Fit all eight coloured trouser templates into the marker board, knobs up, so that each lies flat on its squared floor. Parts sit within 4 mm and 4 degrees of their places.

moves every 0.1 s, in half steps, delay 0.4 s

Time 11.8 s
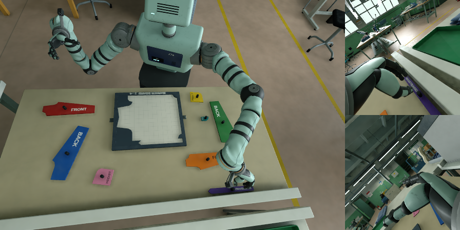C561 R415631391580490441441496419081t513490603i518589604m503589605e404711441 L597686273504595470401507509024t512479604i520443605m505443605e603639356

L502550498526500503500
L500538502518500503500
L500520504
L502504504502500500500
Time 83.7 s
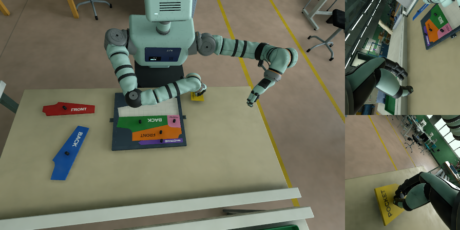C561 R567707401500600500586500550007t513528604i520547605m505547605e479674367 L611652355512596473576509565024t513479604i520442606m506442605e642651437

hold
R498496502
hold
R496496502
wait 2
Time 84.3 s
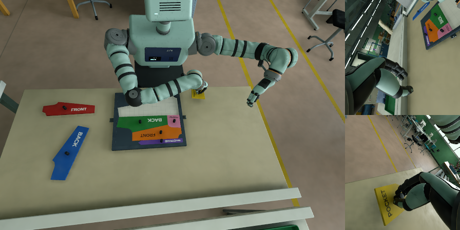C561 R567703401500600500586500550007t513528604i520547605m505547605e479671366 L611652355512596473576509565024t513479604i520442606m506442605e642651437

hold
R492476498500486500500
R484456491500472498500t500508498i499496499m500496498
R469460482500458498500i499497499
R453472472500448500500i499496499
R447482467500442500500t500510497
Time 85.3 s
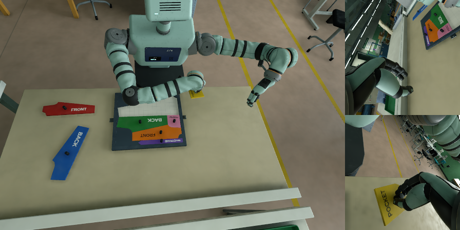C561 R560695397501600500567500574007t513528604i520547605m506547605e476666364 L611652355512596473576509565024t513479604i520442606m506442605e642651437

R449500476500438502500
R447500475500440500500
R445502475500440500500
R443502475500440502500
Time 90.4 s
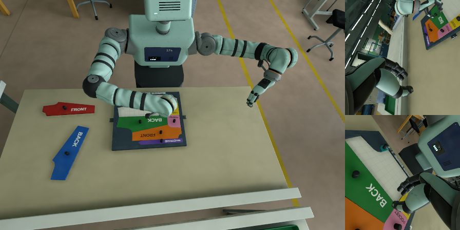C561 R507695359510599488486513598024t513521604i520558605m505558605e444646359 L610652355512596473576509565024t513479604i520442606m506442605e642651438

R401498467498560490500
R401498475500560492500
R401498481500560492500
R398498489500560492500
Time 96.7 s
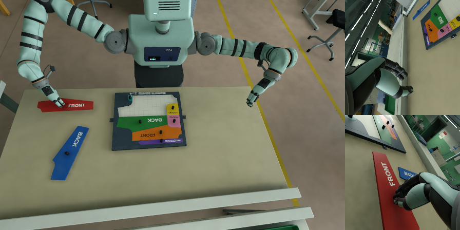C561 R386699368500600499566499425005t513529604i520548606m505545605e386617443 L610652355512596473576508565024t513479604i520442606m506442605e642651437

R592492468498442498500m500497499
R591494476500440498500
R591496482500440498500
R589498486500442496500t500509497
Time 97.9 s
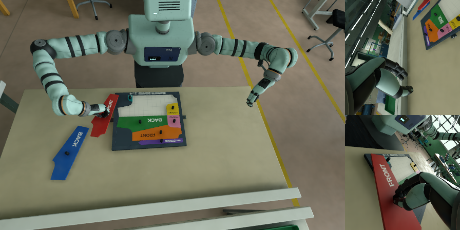C561 R444695352503600501589497545005t513529604i521548606m506545605e383646401 L610652355512596473576508565024t513479604i520442606m506442605e642651437

R580498536500442500500
R578498540500442500500
R578498544502440498500
R578498548502440498500
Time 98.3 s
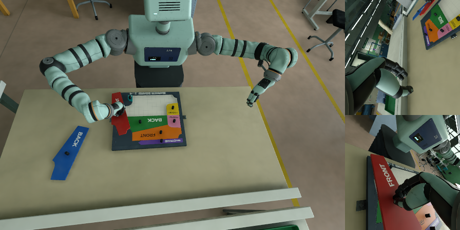C561 R464695357502600504555496583005t513529604i521548606m506545605e397653380 L610652355512596473576508565024t513479604i520442606m506442605e642651438

R578498552500442498500t502509497m499498499
R577498558500442498500
R579498564502442500500
R579500568502442500500
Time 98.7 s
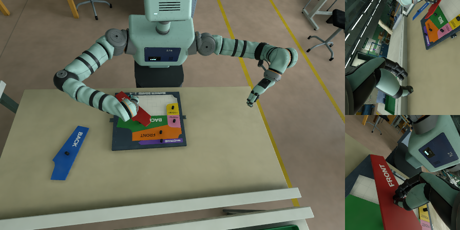C561 R480696365500600505518495598005t513529604i521548606m506545605e410654370 L610652355512596473576508565024t513479604i520442606m506442605e642651438

R575508570502446500500
R567518565500452498500
R538530540500470498500
R509536514500488498500
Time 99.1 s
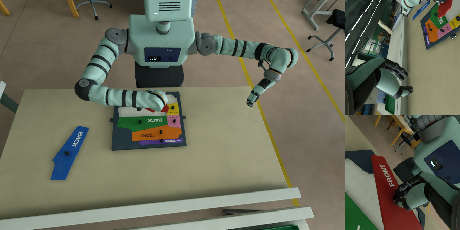C561 R500696379497600506467494594005t513529604i521548606m505545605e440653359 L611652355512596473576508565024t513479604i520442606m506442605e642651438

R496524502
hold
R498498502500500500500
hold
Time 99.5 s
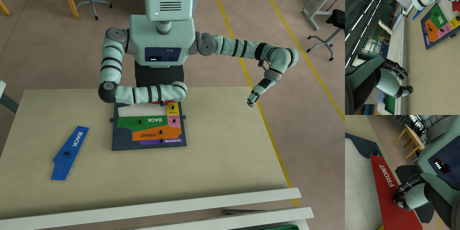C561 R510703388496600505445494583005t513529604i521548606m505545605e456655359 L611652355512596473576509565024t513479604i520442606m506442605e642651437

R500498502
R500510504494500506500
R500522506489500512500i497491497
R500520506492500510500
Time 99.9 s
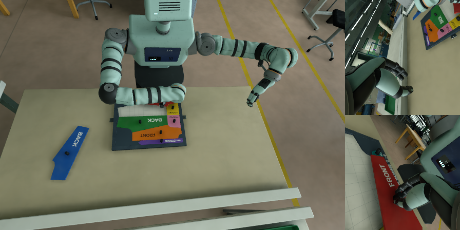C561 R510704388496600505445494583005t513529604i521548606m505545605e456655359 L611652355512596473576509565024t513479604i520442606m506442605e642651438

R500512504
R498506502
R498504502
R496502508
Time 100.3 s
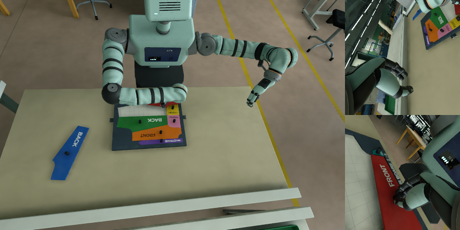C561 R510708388491600500445494583005t513529604i521549606m505545605e459656359 L611652355512596473576509565024t513479604i520442606m506442605e642651437

R493500514i498491496m500499500
R491500516
R491500516
R493498516500498500500
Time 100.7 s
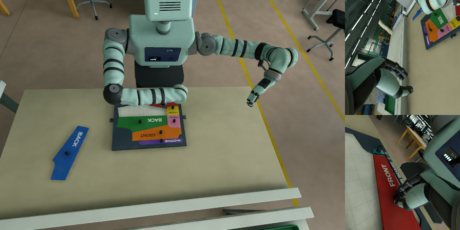C561 R510710389490599500445495583005t513529604i520548606m505544605e460657359 L611652355512596473576509565024t513479604i520442606m506442605e642651437

R493498516
R491498512502498500500
R492500506504496502500
R494502502506496506500
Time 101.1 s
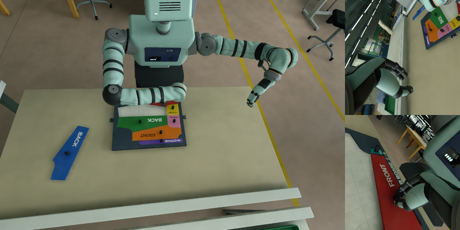C561 R509710391490599499445495583006t513528604i520548605m505544605e459658359 L611652355512596473576509565024t513479604i520442606m506442605e642651437

R498504502508498506500t502508498i499494498
R498502502506500504500t501503499i500498499
Rt500499500i500501500m500501500
Rt500499500i500502500m500502500
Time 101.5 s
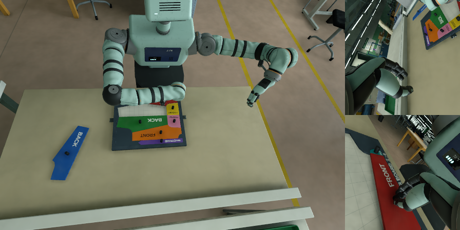C561 R508710392489599501443493582006t512528604i520548605m505544605e459658359 L611652355512596473576509565024t513479604i520442606m506442605e642651438

Rt500498500i500502500m500503500
Rt500498500i500503500m500504500
Rt500495500i500506500m500508500
Rt501493500i500507500m500511500
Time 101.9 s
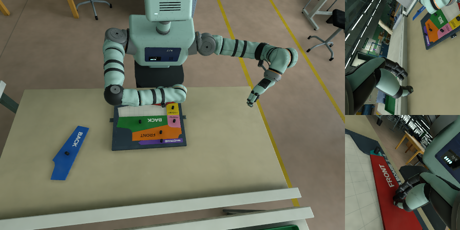C561 R508711392486599504443489581009t512526604i520549605m505544605e460659359 L611652355512596473576509565024t513479604i520442606m506442605e642651438

Rt501495500i500506500
Rt500496500
hold
Rt500498500
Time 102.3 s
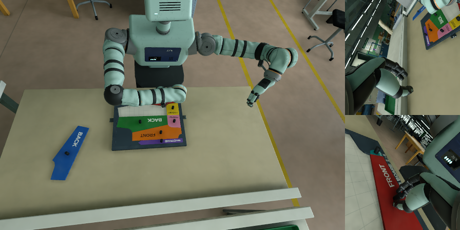C561 R508711392486599504443489581019t512522604i520554605m505552605e460659359 L611652355512596473576509565024t513479604i520442606m506442605e642651437

hold
Rm501500500
Rt500499501
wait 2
R494464498500494498500
R489432487498488496500
R466434458490476490500t500502500
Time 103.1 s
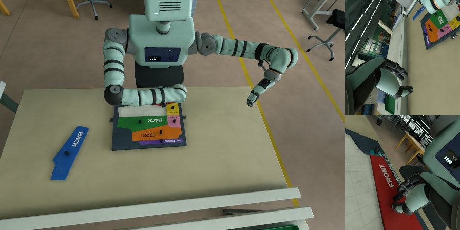C561 R508711392486599504443489581027t513518605i520558605m506557605e460659359 L611652355512596473576509565024t513479604i520442606m506442605e642651437

R442452425485462483500t500503499
R428464410481452481500
R424474406477448483500
R422482406476446491500t500501500
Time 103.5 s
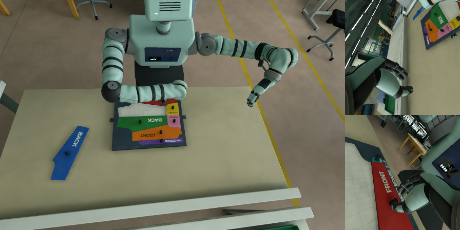C561 R506702390489599501437492577028t513517605i520558605m506557605e459653359 L611652355512596473576509565024t513479604i520442606m506442605e642651437

R420486406476444501500
R418490408478442509500
R416494410481442515500
R414496412485444519500
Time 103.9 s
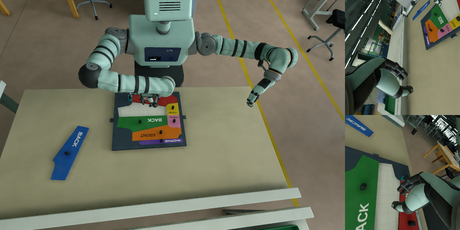C561 R491695369505599485414512550025t513520604i520558605m506557605e444633362 L610652355512596473576509565024t513479604i520442606m506442605e642651437

R410496414489444523500
R408498417491444526500
R406498421491444526500
R399498425495444526500
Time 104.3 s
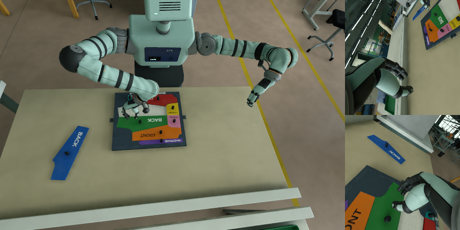C561 R473694348507596475401509507024t513521604i520558605m506557605e430621369 L611652355512596473576509565024t513479604i520442606m506442605e642651438

R395498431499444526500
R393498435507444522500
R389500439515446519500
R384506446519448513500e423536556
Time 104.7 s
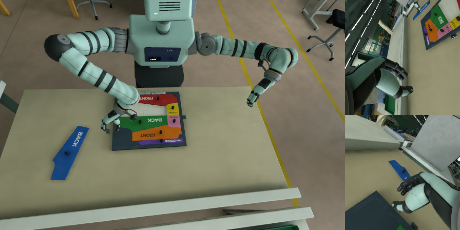C561 R453694330502596472407491465024t513521604i520558605m506557605e418617376 L611652355512596473576509565024t513479604i520442606m506442605e642651438

R382512454524450509500e433544551
R384520462524452503500e452540538
R393530471522458499500e467540522
R427538484514470499500
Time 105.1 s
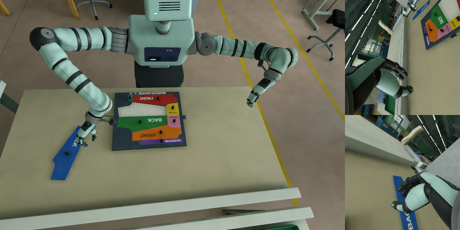C561 R430694316498598480431484429024t513521604i520558605m506557605e402620387 L610652355512596473576509565024t513479604i520442606m506442605e642651438

R460540494508480498500
R484524499
hold
hold
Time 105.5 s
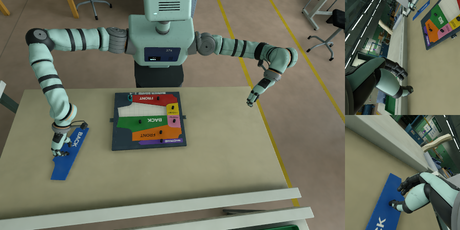C561 R406702309500600499460499408024t513521604i520558605m506557605e390630397 L610652355512596473576509565024t513479604i520442606m506442605e642651437

hold
R500512502500498500500
R500528502
R500530502
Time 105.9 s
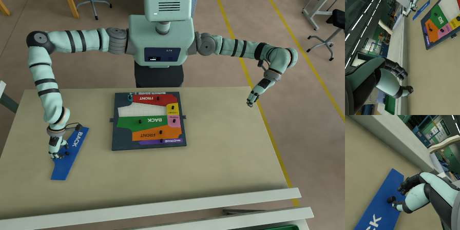C561 R403705309500600500464500407024t513521604i520558605m506557605e389631396 L610652355512596473576509565024t513479604i520442606m506442605e642651437

R500522502t500502500i500498500m500498500
R498512502t500504500i500495500m500495500
R500504502t500504500
Rt500504500i500495500m500495500
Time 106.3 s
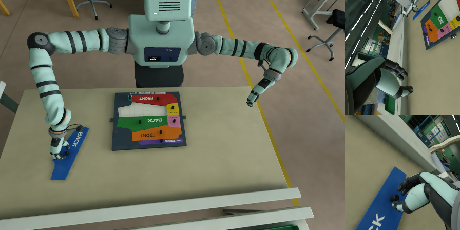C561 R404709309500600500465500406024t513521604i520558605m506557605e390632395 L610652355512596473576508565024t513479604i520442606m506442605e642651437

R500498502t500504500i500495500m500495500
Rt500504500i500495500m500495500
Rt500504500i500495500m500495500
Rt500499500i500495500m500495500
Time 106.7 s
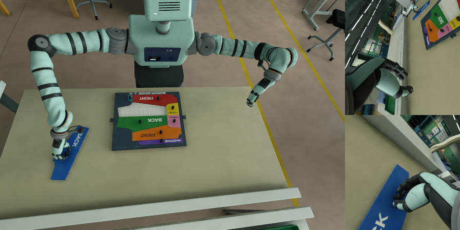C561 R404712309500600500465500406016t513524604i520553605m506553605e390633394 L610652355512596473576509565024t513479604i520442606m506442605e642651437

Rt500502499i499498499m499499499
Rt501509497i499497498m499497498
Rt501516495i498496498m499496497
Rt501516495i499494498m500495498
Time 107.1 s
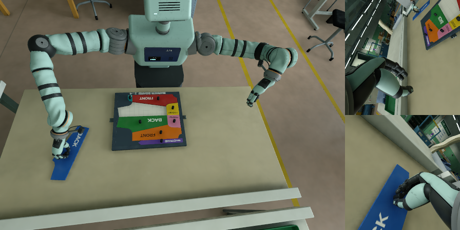C561 R404712309500600500465500406009t513527605i521549606m506548606e390633394 L610652355512596473576508565024t513479604i520442606m506442605e642651437

Rm500494497
R500494502i499492497
R500490502i498492497
R500486502
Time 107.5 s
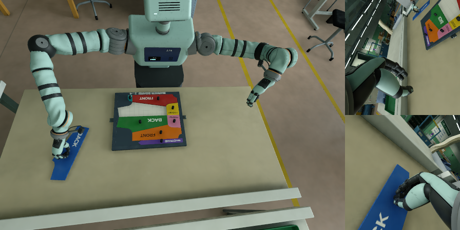C561 R403712309500600500465500406007t513529604i520548605m505547605e390634394 L610652355512596473576508565024t513479604i520442606m506442605e642651437

R500482502
R500474502
R500466504
R500462504
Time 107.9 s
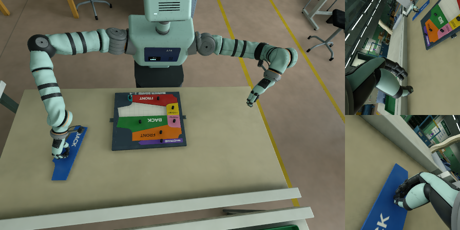C561 R403712309500600500465500406006t513529604i520548605m506548605e390633394 L610652355512596473576508565024t513479604i520442606m506442605e642651437

R502462502
R502474502
hold
hold
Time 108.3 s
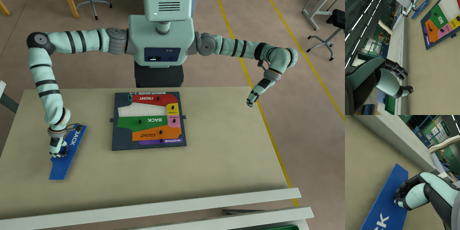C561 R403706309500600500465500406006t513529604i520548605m506548605e389632396 L610652355512596473576508565024t513479604i520442606m506442605e642651438

hold
R512474507500508500500t502512496i498493497
R529452513500516500500t501511497i499494498m499495498
R561456529500524502500t501510497
R590472542500532502500e529472473
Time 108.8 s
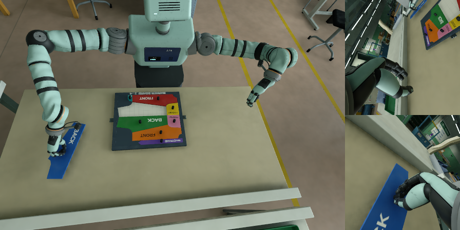C561 R404702309500600500465500406006t513529604i520548605m506548605e389631397 L610652355512596473576508565024t513479604i520442606m506442605e642651437

R602484551500538500500
R603490557502542500500m500496498
R601496563502546500500t501509497
R599498567502548500500
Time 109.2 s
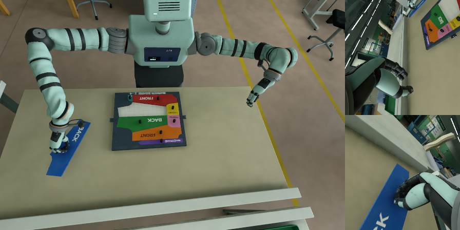C561 R413695313500600500452500412006t512529604i520548605m505547605e391626396 L610652355512596473576508565024t513479604i520442606m506442605e642651438

R597498571502548500500
R595500573502548502500i498495498m500497499
R591500574502548502500
R588502578502548500500
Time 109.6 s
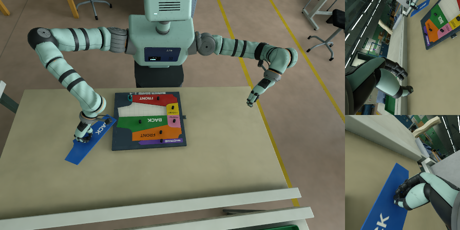C561 R436694325500600500426500433006t512529604i521548605m505547605e403620386 L610652355512596473576508565024t513479604i520442606m506442605e642651437

R586502582504548498500
R584500584504546498500
R582500586502544500500
R580504586502542500500
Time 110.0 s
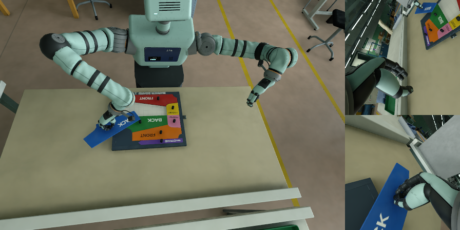C561 R456695341499600500407499463006t512529604i520548605m505547605e420618375 L611652355512596473576508565024t513479604i520442606m506442605e642651438

R570514579502536498500
R557524567502530498500
R532536540504518498500
R509540514504508498500
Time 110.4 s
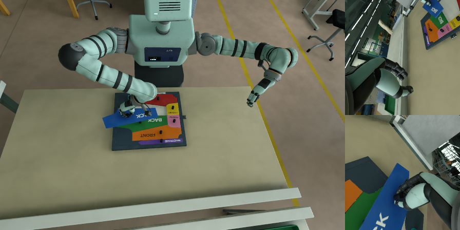C561 R473695356499600501400499493006t512529604i520548605m505547605e432620369 L611652355512596473576508565024t513479604i520442606m506442605e642651438

R498524504
R498506502
hold
hold
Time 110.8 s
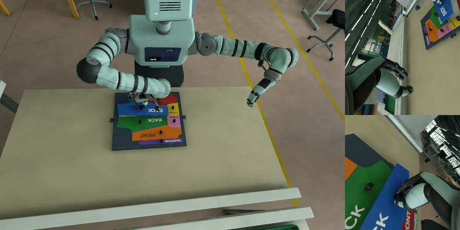C561 R485701369499600502401499514006t512529604i520548605m505547605e443629363 L611652355512596473576509565024t513479604i520442606m506442605e642651437

hold
hold
R496498502
hold
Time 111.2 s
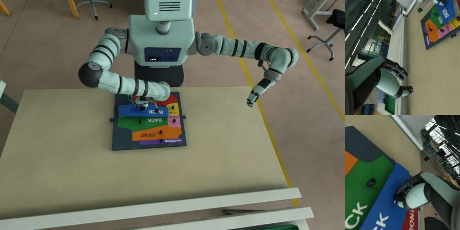C561 R486704370500600503401499515006t512529604i520548605m505547605e444632362 L610652355512596473576509565024t513479604i520442606m506442605e642651438

R496496502
hold
hold
hold
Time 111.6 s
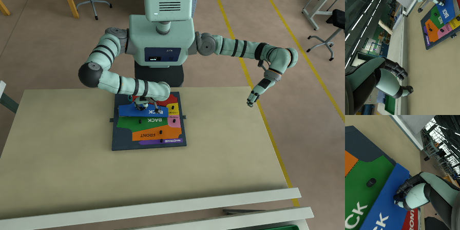C561 R485705370500600503401500515006t512529604i520548605m505547605e444632362 L611652355512596473576509565024t513479604i520442606m506442605e642651438

R496508506488498491500
R494518510481498483500
R496516508487500487500
R498510504
R500508502
